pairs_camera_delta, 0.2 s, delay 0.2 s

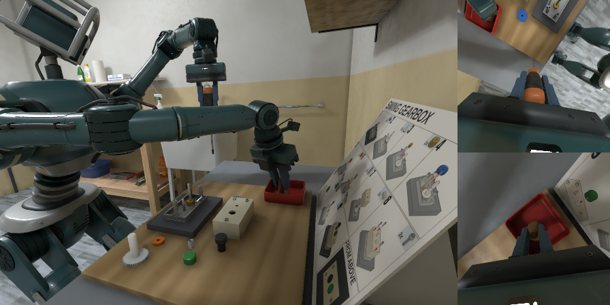R 144 82 633, 33 81 49, 69 15 -71, 19. L -59 -136 696, 6 97 25, -100 4 8, 29. Base. Camera 1159, -6 -96 -26

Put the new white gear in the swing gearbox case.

R: position x=+0 y=-5 z=-1 rotation rx=-0.1 ry=+0.0 rz=+0.0 grip=+13 | L: position x=+0 y=+0 z=+0 grip=-28 | base forward=+0 left=+0 turn_left=+0.0
